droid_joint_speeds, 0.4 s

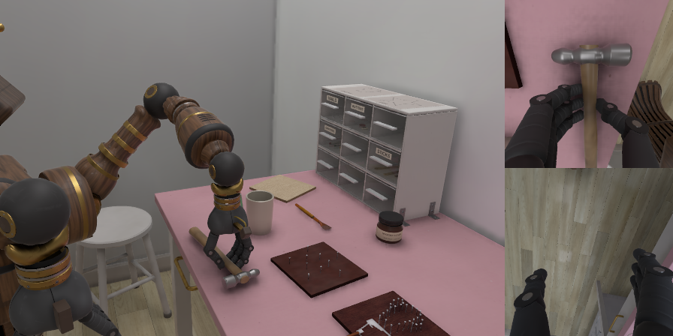R joints 112 -21 4 9 -115 -67, 666 15 134, 0 0 -100, 0 100 0, 126, tips 0 -75 145, 23 74 147, 0 74 147, -23 74 147. L joints -9 138 104 -45 71 -94, 471 443 26, 0 0 -100, -25 -97 0, 14, tips 0 18 145, 23 -16 146, 0 -14 146, -23 -12 145. Torso joints 413. Camera 1153 -84 584, -70 62 -35, 66 75 1

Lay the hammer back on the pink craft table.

[-0.02, 0.00, 0.03, 0.00, -0.01, 0.00, 0.00, 0.000, 0.000, 0.000, 0.000, 0.000, 0.000, 0.000, 0.000, 0.000, 0.000, 0.000, 0.000, -0.02, -0.03, 0.03, -0.04, -0.03, 0.03, 1.00, 0.000, 0.000, 0.000, 0.000, 0.000, 0.000, 0.000, 0.000, 0.000, 0.000, 0.000, 0.000, 0.000]
